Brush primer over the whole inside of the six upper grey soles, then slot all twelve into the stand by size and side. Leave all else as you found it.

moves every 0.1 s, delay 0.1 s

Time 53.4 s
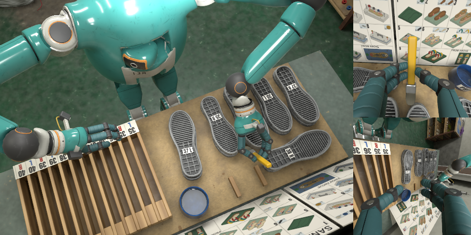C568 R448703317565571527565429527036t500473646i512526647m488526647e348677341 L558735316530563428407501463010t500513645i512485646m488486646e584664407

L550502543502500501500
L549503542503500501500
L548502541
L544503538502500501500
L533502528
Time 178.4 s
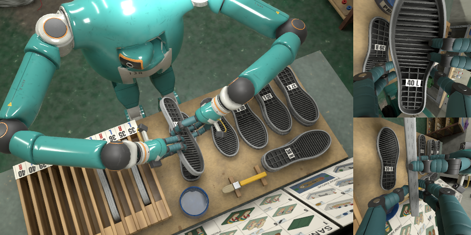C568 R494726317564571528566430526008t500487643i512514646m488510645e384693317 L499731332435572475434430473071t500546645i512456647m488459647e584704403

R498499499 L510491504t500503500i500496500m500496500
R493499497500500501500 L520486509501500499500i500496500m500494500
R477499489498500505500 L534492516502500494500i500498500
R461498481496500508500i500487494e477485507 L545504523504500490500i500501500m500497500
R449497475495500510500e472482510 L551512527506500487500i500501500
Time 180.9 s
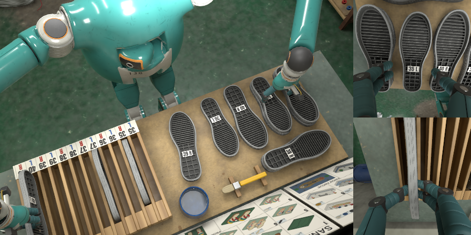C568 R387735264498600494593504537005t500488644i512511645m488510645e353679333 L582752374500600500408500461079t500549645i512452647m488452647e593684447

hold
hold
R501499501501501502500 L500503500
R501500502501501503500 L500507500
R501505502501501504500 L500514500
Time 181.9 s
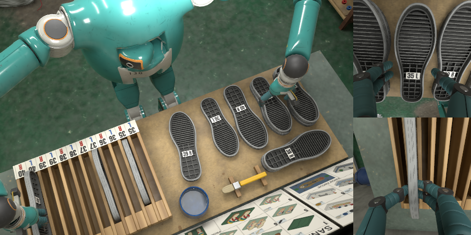C568 R387744265492600496593509535005t500488644i512511645m488510645e354682332 L582763374500600501407500462079t500549645i512452647m488452647e593688445

R500514500 L500508500
R500509500 L500504500
hold
hold
hold
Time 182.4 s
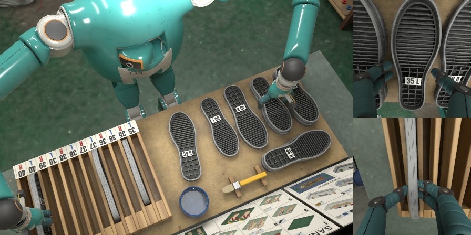C568 R387751265492600496593509535005t500488644i512511645m488510645e354685331 L582767373500600500407500462079t500549645i512452647m488452647e594690445

Rt500514493i500491496m500490496 Lt500496500i500504500m500504500
Rt500505498i500497499m500496499 L501501500t500488500i500512500m500512500
Rt500499500i500501500m500501500 Li500512500
R500499500t500498500i500502500m500502500 Lt500491500i500512500m500512500
R500498500t500498500i500503500m500504500 Lt500501500i500501500m500503500
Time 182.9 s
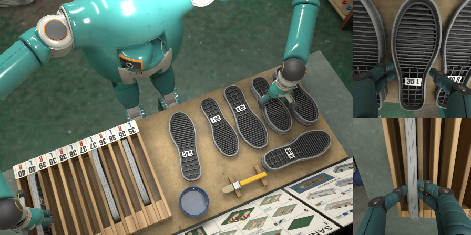C568 R387750265492600496593509535008t500486644i512512645m488510645e354684331 L582767373500600500407500462066t500543646i512458647m488461647e594690445

R500495500t500497499i500503499m500504500 Lt500491499i500507499m500506499
R500484500t500489500i500511500m500513501 Lt500480497i500513498m500512498
R501473501t500490501i500513500 L499499500t500471494i500520497m500518496
R506468503501500499500t500492501m500510501 L500494500t500473494
R513469507502500497500t500496501i500504501 L499488500t500473494i500522496m500521496
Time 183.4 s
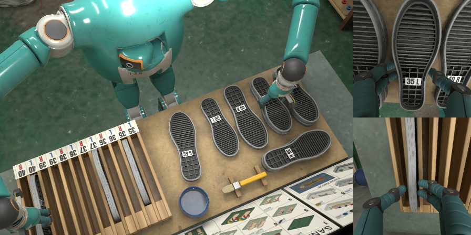C568 R387742265492600496593509535031t500476645i512524646m488522646e354681332 L582766374500600501407500462061t500540645i512460647m488463647e594690445

R529474514503500493500e502489501 L495478497499500501500i500522496
R544480522504500489500 L488471494499500503500i500522496
R553484526505500486500 L474471486497500507500e500493493
R556487528506499486500 L460476479496500511500e500499485
R557487528507499486500 L450480474495500513500
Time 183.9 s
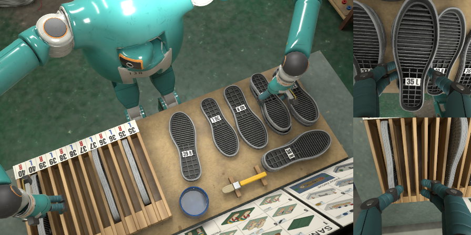C568 R408731276510600503593490535036t500473645i512527647m488525646e356679331 L574754369493600497408492462058t500539645i512462647m488465647e594687442

R557485528506500485500 L446480472494500514500
R557490529507500485500 L443484472495500515500
R557487529506500485500e509502493 L444482471494500515500
R557486528506499485500e510502493 L444482471494500515500
R557487528506499485500e513505491 L444482472494500515500
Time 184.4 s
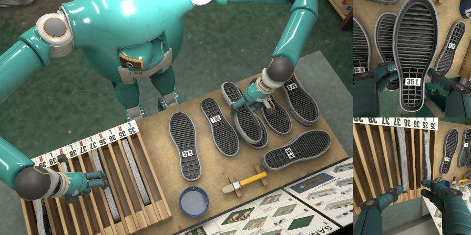C568 R437724290533594513587465534036t500473645i512526647m488525646e360679328 L547745355470595488412467464058t500539645i512462647m488465647e593692431

R557486528506500485500e514506491 L445481471494500515500
R557488529506500485500e516508490 L445483472494500515500
R557487529506500485500e519509489 L445483472494500514500
R555489528505500486500e521510489 L446484473494500514500
R549498524504500489500e522511489 L454486477495500512500
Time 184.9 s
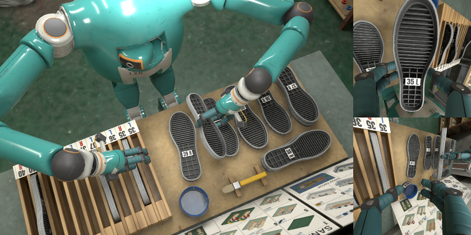C568 R469717306556580523574439529036t500473645i512526647m488525646e369683323 L516735340446581479425442469058t500539645i512462647m488465647e588700413

R542507519503500492500e521512491 L466489482496500509500
R529512513502500495500e516511493 L481495490498500506500
R516511507 L493497496
R507508504 L499500500
R502501501
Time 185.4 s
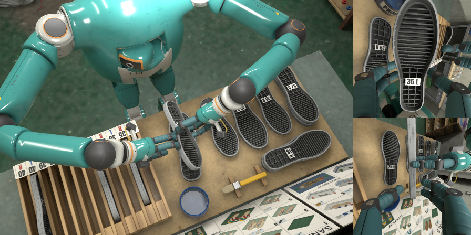C568 R488719315566571526566429526036t500473645i512526647m488525646e378688318 L500731331434571475434430473058t500539645i512462647m488465647e583706403

hold
hold
R501501500t500503500i500497500m500498500
R502503500501500500500t500506499i500495499m500496500
R505506501502500500500t500502500i500497500m500498500 L500500500
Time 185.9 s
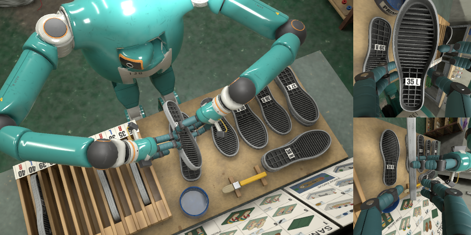C568 R489720315566571526566429526035t500474645i512526647m488525646e379688318 L500730331434571475434430473058t500539645i512462647m488465647e583705403

R507508502502500500500t500507498i500494499m500495499
R510511504t500499501i500500501m500500501
R512512505
R510510504
R506506502i500501500m500501500
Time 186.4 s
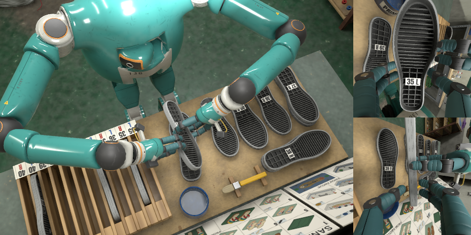C568 R493725317566570528566429524027t500478645i512522647m488522647e382691317 L500731331435571475434430473058t500539645i512462647m488465647e583705403

hold
R500501501
hold
R500500500
Rt500505500i500495500m500495500
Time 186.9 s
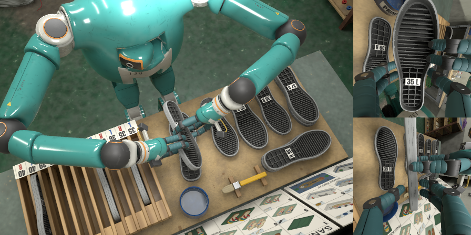C568 R495726318566570528566429524030t500476646i512523647m488523647e384692317 L500730331435571475434430473058t500539645i512462647m488465647e583705403

R501500500t500506500
Ri500495500m500495500
Rt500506500i500495500m500495500
R500501500t500506500i500495500m500495500
Rt500506500i500494500m500495500
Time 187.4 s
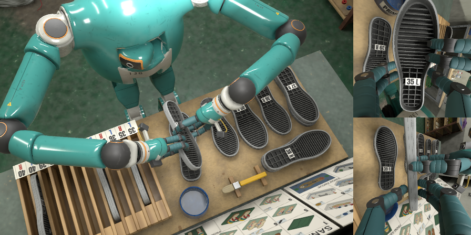C568 R495726318566570528566429524017t500483646i512517647m488517647e384692317 L500731331435571475434430473058t500539645i512462647m488465647e583705403

Rt500500499i500499500m500495500
Rt500503499i500497499m500499499
Rt500511495i500491496m500493497
Rt500521490i500484493m500487494
Rt500525487i500480491m500482492
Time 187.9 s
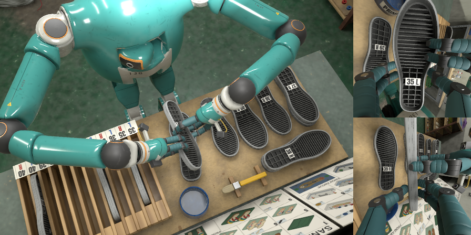C568 R495727318566570528566429524011t500486645i512516647m488514646e384692316 L500730331435571475434430473058t500539645i512462647m488465647e583705403

R500499500
Rt500522489
Rt500521489m500483493
R500499500501500500500i500481492
Lt500487498i500510499m500509499
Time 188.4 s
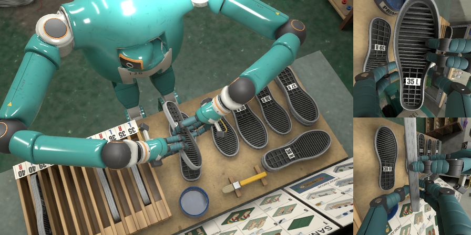C568 R495727318565570528566429525008t500489644i512515646m488513646e384692316 L500730331435571475434430473057t500539645i512463646m488466647e583705403

Lt500499500i500500501m500500501
L501500500t500501500i500498500m500498500
L501499500t500502500i500497500m500497500
R499499500 L505495502500499500500t500502500i500497500m500497500
R498500499499500500500 L513488504t500506500i500493500m500490500
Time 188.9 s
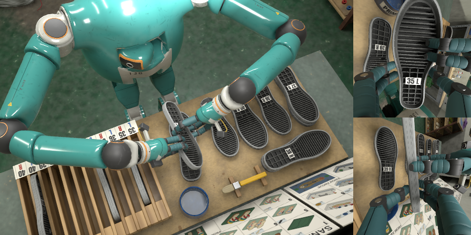C568 R495727318565570528566429524006t500489644i512512646m488512645e384692316 L500730332435571475434430473063t500542645i512460647m488463647e583705403

R492498496496501506500 L527488505503495499500t500512500i500488500m500484499
R482495491491501515500 L541496503508486497500t500510500i500491500m500487499
R474493486485501522500i500486494e505463502 L552506500512479495500t500505500m500493500
R468493483482502526500e509460503 L558513498514475494500
R466492482481502528500e513463503 L560517497515473493500
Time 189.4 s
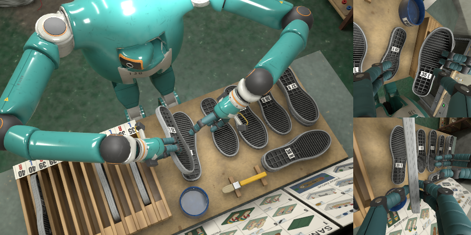C568 R488725314551584517578446532005t500489644i512511645m488511645e385683317 L517728333443577471438437454087t500553646i512449647m488448646e588699412

R466493481481502529500e516469503 L560519496515472493500m500501500
R470498483483502525500 L560518495515471493500
R477507487487502519500 L560517495515471493500
R486519493493501513500 L560519495515472493500
R494525497497500506500 L560518494515472492500
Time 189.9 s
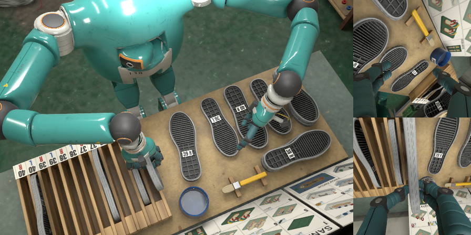C568 R470725304508599486593498537005t500489644i512511645m488511645e391669318 L551738331469591471468462413086t500553646i512449647m488449647e591693418

R499524499499500502500 L560518494515472492500
R500517500 L560519495515472493500
R500508500 L558518495515473493500
L556517494514474493500
L546514495511479494500
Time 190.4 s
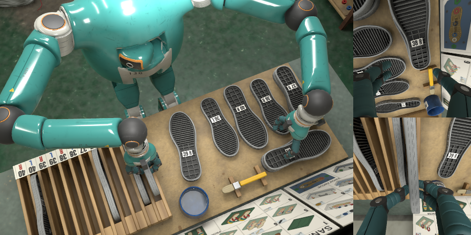C568 R468735303502598483593504537005t500489644i512511645m488511645e393673317 L584748329492599488515490402086t500553646i512449647m488449647e588693410

L531510497508485496500
L517506498504492497500
hold
L501500499500500499500
hold
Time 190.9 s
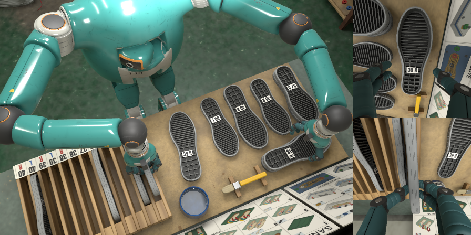C568 R469735303502598483593504537005t500489644i512511645m488511645e393673317 L599752328499600500538500408086t500553646i512449647m488449647e583694400

hold
R499501501500501501500 L500504499
R498504501500502501500 L501509499
R498511501500502501500 L501517499
R499519501500502501500 L501522500
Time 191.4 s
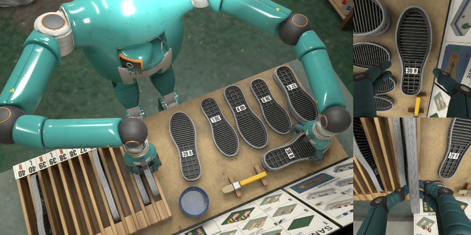C568 R468736303501598483594505535005t500489644i512511645m488511645e393674317 L600755327500600500538500407086t500553646i512449647m488449647e582696399

R500524500e502508498 L500524500500501500500
R500525500 L500522499
R499523501 L500516500
R499519502 L500509500
R499511502 L500503500
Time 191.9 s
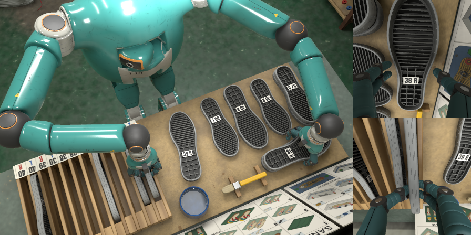C568 R468748303500598483594506534005t500489644i512511645m488511645e394679316 L600765327500600500537501407086t500553646i512449647m488449647e582700399

R499505502
hold
R500500501
hold
hold
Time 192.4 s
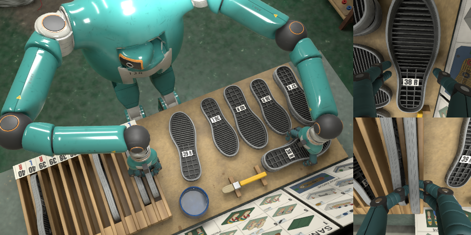C568 R467751304500598483594506534005t500489644i512511645m488511645e394680316 L600766327500600500537500407086t500553646i512449647m488449647e582701399

R500499500t500516493i500489496m500488495 L500501500t500496500i500504500m500504500
Rt500505498i500496499m500496499 Lt500488500i500511500m500511500
Rt500499500i500501500m500501500 L500501500i500511500m500512500
R500499500t500498500i500502500m500502500 Lt500491500i500512500m500512500
R500498500t500497500i500503500m500503500 Lt500505500i500499500m500512500
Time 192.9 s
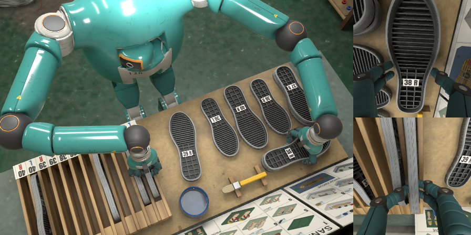C568 R467751304500598483594506534008t500487645i512513646m488512646e394680316 L600766327500600500537500407072t500546646i512454647m488458647e582701399

R500495500t500497500i500504500m500504500 Lt500495500i500506500m500505500
R500485500t500493500i500507500m500507500 Lt500483498i500512498m500510498
R500474500i500508500 L500500500t500472496i500520497m500515497
R502466501502500497500t500495500i500507500m500504501 L500495500t500474496i500518498
R504464503504499493500i500502500 L499488501t500472495i500522497m500521496
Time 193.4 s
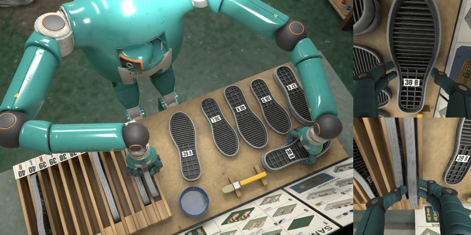C568 R467743304501599483594505534023t500480645i512521646m488519646e392676316 L600766327500600500537500407068t500545645i512458647m488461647e582701399

R509465505509498485500e478490506 L494478500499502500500t500473495i500523497
R514467508515497477500i500498500 L487471500497505501500i500523496m500522496
R516467510518496472500 L471471501493512503500m500521496
R517469511519496470500 L455476503490519505500
R519471510518497471500 L444481505487524506500
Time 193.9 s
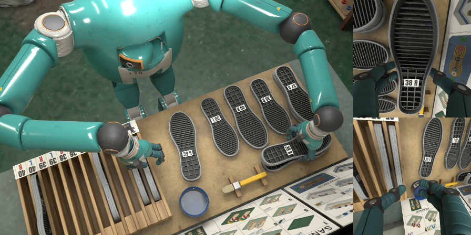C568 R475724309537593507586463535025t500478645i512521646m488521647e379677319 L591754327497600493525494403064t500543645i512460646m488463646e586695407

R520477510516497474500 L439482505486526507500e511494525
R522493510511498481500 L437483504486527507500
R521507509506499490500e505514497 L437483503485528507500
R516510507502499496500e507507497 L437483503485528507500
R509507504e505503498 L437483504485527507500
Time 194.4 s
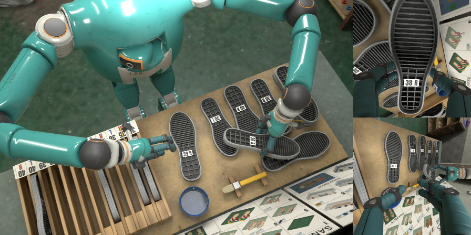C568 R487718315565571526566430526025t500478645i512521646m488520647e377686319 L557745329477594474478469408064t500543645i512460646m488463646e590694416

L436485504486527508500
L437482502486528508500
L437483502486528507500
R500501500 L437484502485527507500
L440485502486526507500
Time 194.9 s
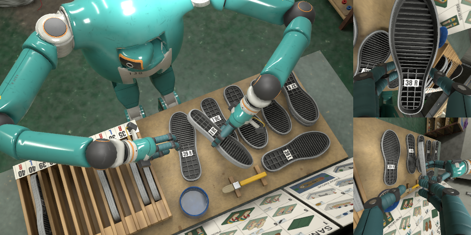C568 R488719315565571526566430527025t500478645i512521646m488520647e378686318 L525737330453583469446446436064t500543645i512460646m488463646e589698413

L445486502487524506500
L459489502490518505500
L474492501494511504500
L488496500497505502500
hold
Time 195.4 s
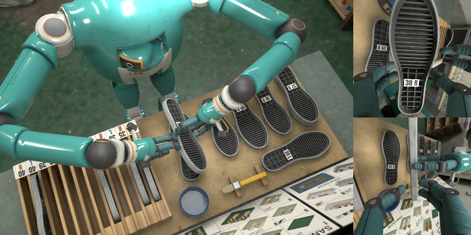C568 R488720315565571526566430527025t500478645i512521646m488520647e378686318 L500730331435572474434430472064t500543645i512460646m488463646e583705403

hold
hold
R500501500t500498500i500502500m500502500
R501502501501501499500
R503504502501502499500m500502500
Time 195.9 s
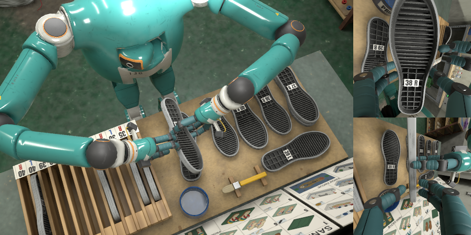C568 R488720315565571526566430527026t500478645i512521646m488521647e378686318 L499730331434571474434430474064t500543645i512460646m488463646e583705402

R505506503501502500500t500499500
R508510505501501500500
R511512505
R510510504
R506506502
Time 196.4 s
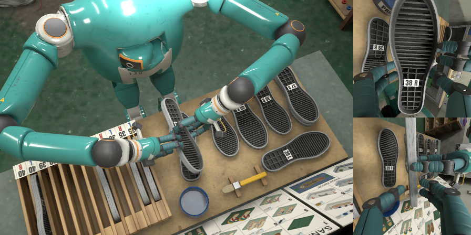C568 R492724317567570526566429524029t500476645i512523646m488523647e381689317 L499730331435571474434430473064t500543645i512460646m488463646e583705402

R502503501
hold
hold
hold
R501500500t500504500i500496500m500494500
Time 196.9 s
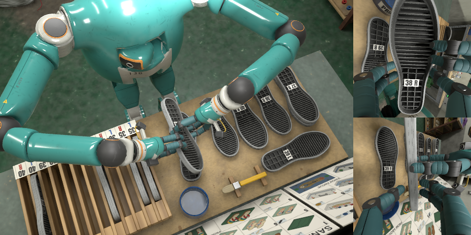C568 R493725318567570526566429524029t500476645i512523646m488523647e381689317 L499730331435571474434430473064t500543645i512460646m488463646e583705402

R501501500
Rt500504500i500496500
Rt500504500i500496500m500494499
Rt500504500i500496500m500494499
Rt500504500i500496500
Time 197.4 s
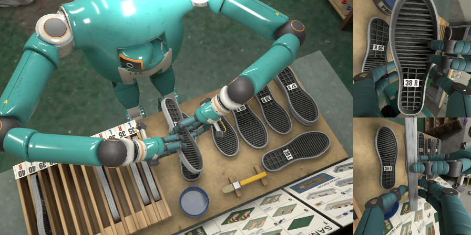C568 R493726318567570526566429524019t500481645i512518646m488516647e381690317 L499730331435571474434430473064t500543645i512460646m488463646e583705402

Rt500504500i500496500m500501500
Rt500499500i500496500
Rt500503499i500498499m500496499
Rt500512495i500491497m500487496
Rt500521490i500485493m500482493
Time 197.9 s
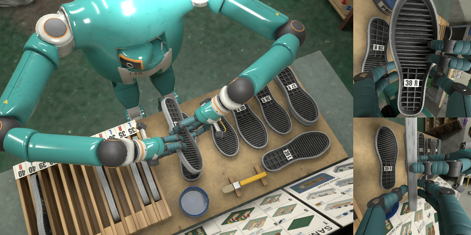C568 R493726318567570526566429524015t500483645i512515647m488515647e381690317 L499730331435571474434430473064t500543645i512460646m488463646e583705402

Rt500523488i500482492m500482492
Rt500522489m500482492 Lt500480497i500515499m500514498
Lt500493500i500505500m500505500
Lt500501500i500499500m500499500
L501500501t500502500i500498500m500498500
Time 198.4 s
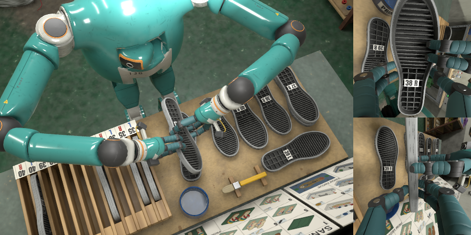C568 R493726318566570526566429524008t500487644i512513645m488513646e382689317 L499730331435571474434430474065t500544646i512460647m488463647e583705402

L502498501t500502500i500497500m500497500
R498499499 L510491504500500500500t500502500i500496500m500496500
R493499497499500501500 L521485509501500499500t500507500i500491500m500487500
R477498489497500506500 L536491516502500496500t500507500m500487500e514483525
R460497480495500511500 L547502523503500492500t500503500i500495500m500492500
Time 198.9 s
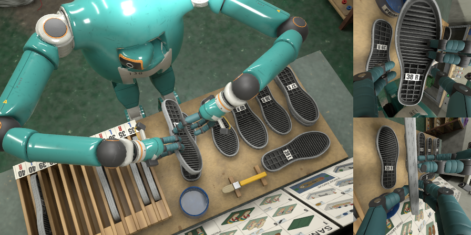C568 R492726317566571525566429524005t500489643i512511645m488510645e381689317 L503726333435572475433431473076t500549646i512455647m488457647e585703405

R448497474494500514500e477480510 L553509526504500490500t500499500m500498500
R444497472493500515500e477479512 L555513527505500489500
R442497471493500516500e479482512 L557515528505500488500
R442497470493500516500e482486511 L557516528505500488500
R442497471493500516500e485488510 L557517528505500488500
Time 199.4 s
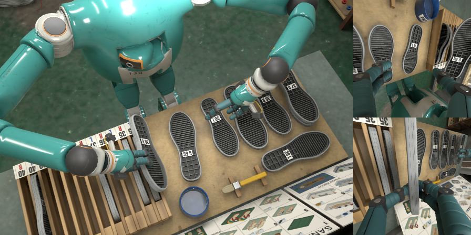C568 R465725303547587515581451531005t500488643i512511645m488510645e369680323 L532731347450584480422446468085t500552646i512450647m488449647e592694426

R442497470493500517500e486488510 L557516527505500488500
R442498471493500517500e488490509 L557516527505500487500
R442498471493500516500e489493508 L556516528505500487500
R443497471492500516500e490493508 L556515528505500488500
R445500472493500516500e492494507 L557517528505500488500
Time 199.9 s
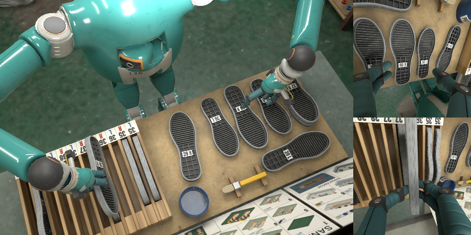C568 R429724286516599502592484536005t500488643i512511645m488510645e360674329 L567741364472595489412470464085t500552646i512450647m488449647e593685446

R456507477494499513500 L557516527505500488500
R468516483496500509500 L556516527505500488500
R483525491498500506500 L554516526505500488500
R494529497 L550514524504500489500
R500524500 L537511518503500492500
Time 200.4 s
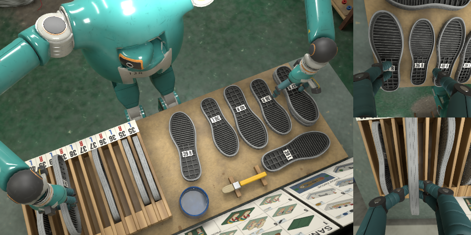C568 R411731276498600494593504537005t500488643i512511645m488510645e357676330 L597750379493600498408493462085t500552646i512450647m488449647e592680454

R501515500 L523507512502500494500
R500507500 L511503505
hold
L500500500
hold
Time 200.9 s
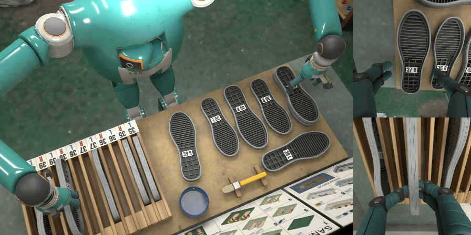C568 R411737276498600494593504537005t500488643i512511645m488510645e357677330 L606752383500600500407500462085t500552646i512450647m488449647e591680455

hold
R500501500501500501500 L500503500
R500503500501500502500 L499507500
R501508500501500502500 L499514500
R500514500501500502500 L499519500500501500500
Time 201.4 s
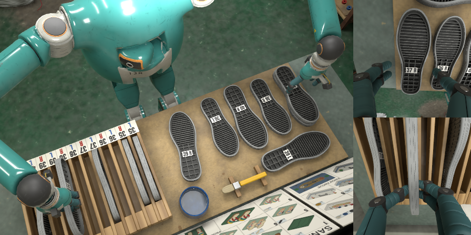C568 R411738276497600494593505537005t500488643i512511645m488510645e358678329 L606754383500600500407500462085t500552646i512450647m488449647e592681455

R500520500 L500521501
R500522500 L500521501
R500522500 L500518500
R500519500 L500514500
R500514500 L500508500
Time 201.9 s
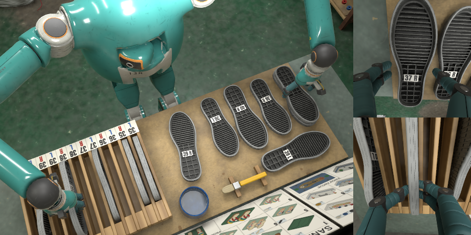C568 R411748276495600495593506537005t500488643i512511645m488510645e359681328 L606764383500600500407500463085t500552646i512450647m488449647e592684453

R500509501
L500501500
hold
hold
hold
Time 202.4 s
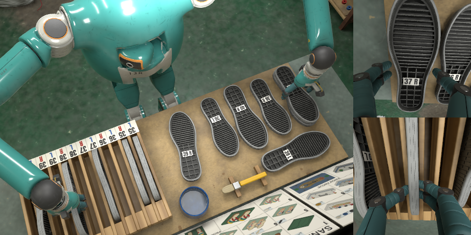C568 R411753276495600495593506537005t500488643i512511645m488510645e359683328 L606766383500600500407500463085t500552646i512450647m488449647e592685453

Rt500509496i500493497m500492497 Lt500491500i500508500m500508500
Rt500499500i500499500m500499500 L500501500t500487500i500512500m500511500
Rt500499500i500501500m500501500 Li500512500m500511500
R500499500t500498500i500503500m500503500 Lt500505500i500501500m500512500
R500498500t500498500i500504500m500504500 Li500499500m500507500
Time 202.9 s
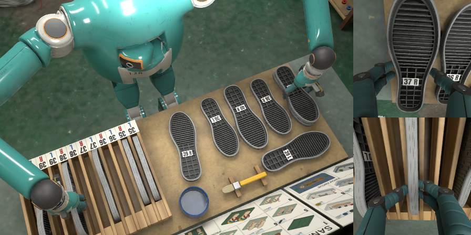C568 R411753276495600495593506537009t500486644i512512645m488512646e359683328 L606767383500600500407500463070t500545646i512456647m488458647e592686453

R500495500t500492500i500509500m500510500 Lt500495499i500507499m500505499
R500484500t500489501i500513501m500512501 Lt500481498i500515499m500512498
R500472500i500514501e500487502 L499498500t500473496i500521497m500517496
R503465501500500499500t500494501i500508501m500506501 L500493500m500518497
R508465504501500498500i500502501 L499486499t500472495i500522496m500522495
